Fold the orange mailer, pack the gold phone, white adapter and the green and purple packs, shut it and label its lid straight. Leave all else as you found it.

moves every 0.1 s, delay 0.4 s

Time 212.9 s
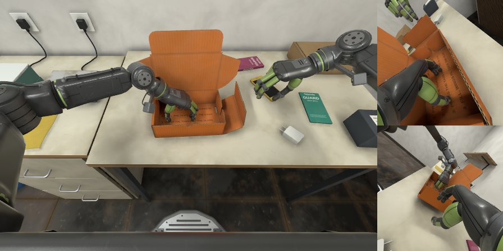C554 R563595348466594498406466495050t515514624i524579625m506579625r490540566l478539560e620561283 L492624348500600501401500486072t515498624i524410625m506414624r490459564l479461558e407565305 E500555

R490535501t500507499i500496499m500496499r500500499l501500499e496510502
R490529501500500502500t500499500i500499500m500499500r500500501l500500501
R490523501500500503500l500499500 L496518498
R489515501500500504500l500500501
R487508500500500506500l500500499
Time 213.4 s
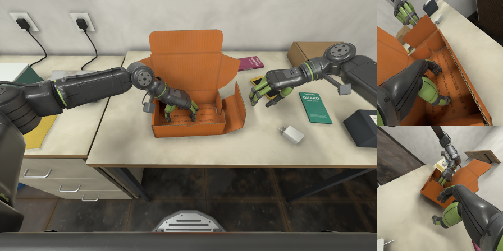C554 R561605349466594498406466495043t515518624i524577625m506577625r490540566l479539559e619564283 L492624348500600501401500486072t516498624i524410625m506414624r490459564l479461558e407565305 E500555

R486499500500500509500
R486493500500500510500m500501500
R485491500500500511500
R484491500499500512500m500502500
R483492501499500511500l500500501
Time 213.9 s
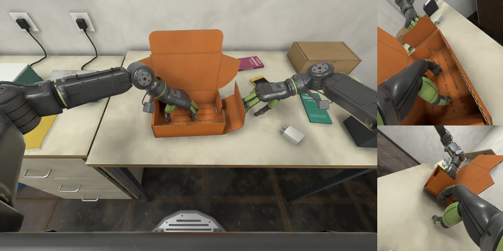C554 R555616349459591498409459495043t515518624i524576625m506575625r490540567l479539560e616570284 L492624348500600501401500486072t516498624i524410625m506414624r490459564l479461558e407565305 E500555

R483493500499500510500m500502501e493514500
R482493500499500509500e492517499
R481495500500500508500r500500499l501500500e491518500
R481496500500500507500e491516500
R481497500500500505500m500501500e491514500
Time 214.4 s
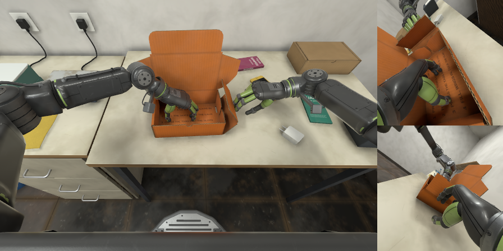C554 R546611348440580497420440495043t515518624i524576625m506576625r490540567l478539560e613577284 L492624348500600501401500486072t516498624i524410625m506414624r490459564l479461558e407565305 E500555

R481498500500500503500i500502500e493511501
R482499500499500502500t500501500i500499500m500499500e494507502
R486500500t500506499i500498500m500498500l500500499
R488501500t501513498i499493499m500499501r500500497l500500498
R489502500t502523495i499488498m500496500l500500497
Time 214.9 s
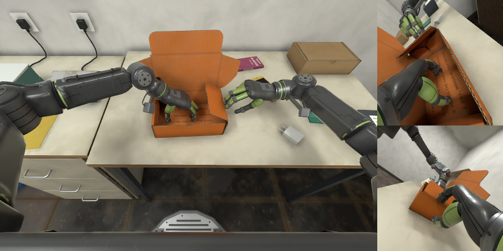C554 R536608348431572497428431496042t515518624i524575625m506576625r490540566l479539560e609585284 L492624348500600501401500486072t516498624i524410625m506414624r490459564l479461558e407565305 E500555

R489503500t502523494i499488498m500496501r500500497l501500497
R490504501t502522493i499487497m500495501r500500497l501501497
R491506501500500497500t500506498i500495499m500501503r500500497
R491506501500500495500t499494502i500501500m500506504r500500497l500501498
R490506501500499495500t499488504i501505501m500509505r500500497l500500498
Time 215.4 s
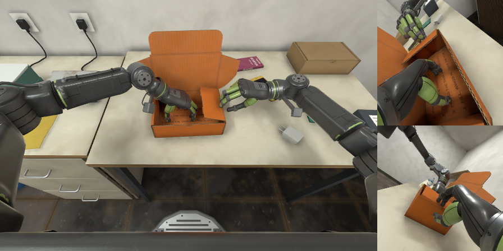C554 R532606348429570497430429496021t516530623i523569624m506563620r490540564l479539558e608585285 L492624348500600501401500486072t515498624i524410625m506414624r490459564l479461558e407565305 E500555

R490507501499499496500t499487504i501506502m500511506r500501498l500501498
Rt499490503
Rm500502501r500502499
Rt500499500i500502500
Rr500501501l500500501
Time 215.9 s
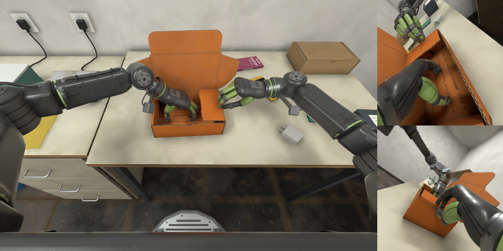C554 R529606348432573498427432496007t516539620i523563623m506560620r490540560l479540554e607585286 L492624348500600501401501486072t515498624i524410625m506414624r490459564l479461558e407565306 E500555

Rr500500502l500499502
Ri500499500r500499503
R498503500500500499500t500500501l500499502
R497502500500500495500
R495501500500500490500
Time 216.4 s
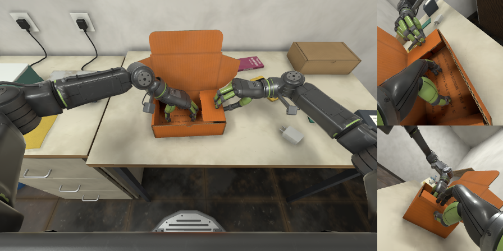C554 R528607347433574497426433496023t516530622i524568625m506568624r490542558l479541553e607584286 L492624348500600501401500486072t515498624i524410625m506414624r490459564l479461558e407565305 E500555

R494502500500500486500
R494503501500500483500i500501500r500501499
R494504501500499482500r500501498l501501499e501480511
R494505500501499482500t501500500l501501498
R494506500501500481500t500499500m500501501
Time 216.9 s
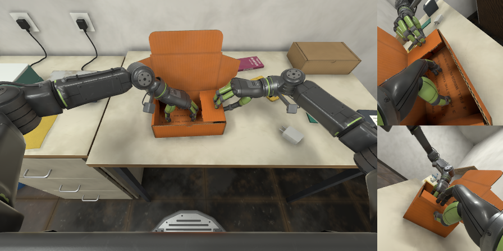C554 R528606347440580498420440496023t516529623i524567625m506568624r490541561l478540555e608581287 L492624348500600501401500486072t515498624i524410625m506414624r490459564l479461558e407565305 E500555

R494506501500500481500t500498500i500501500m500502501l500499500
R495506501500500481500r499500501
R496507501501500481500t501502500m500499500l500500501
R497507501501500481500t501505499i500499500l500501500
R498506501502501483500r500500499
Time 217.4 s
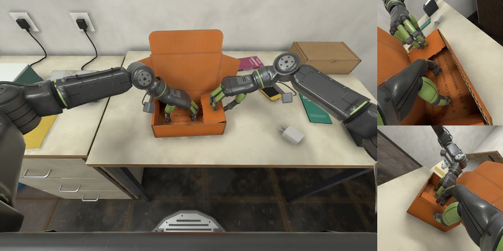C554 R526608347468595499405468494026t516527624i524568625m506568624r490542559l479541554e607571294 L492624348500600501401500486072t515498624i524410625m506414624r490459564l479461558e407565305 E500555

R499506500506501492500t501505499i500498500m500498499
R500506499510501503500t501505499m500497499l501500499
R502507499513501509500t501507499r500501498e520507480
R502507498515501511500i500499500l500501498
R501507498515501511500r500501498
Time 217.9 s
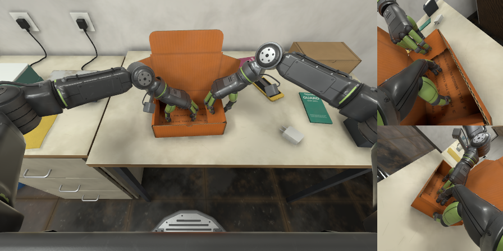C554 R526611347499600502400499495026t516527623i524568625m506569624r490542560l478541554e604565299 L492624348500600501401500486072t516498624i524409625m506413624r490459564l479461558e408565305 E500555

R501508498515502510500t500504499
R500508499515502509500t500502500m500501501
R500508499515502508500t500501500i500500501m500502501r500499501l501499501
R499508500510502505500t500499500r500499502l501499502
R499509501i500501500r500499503l501499503
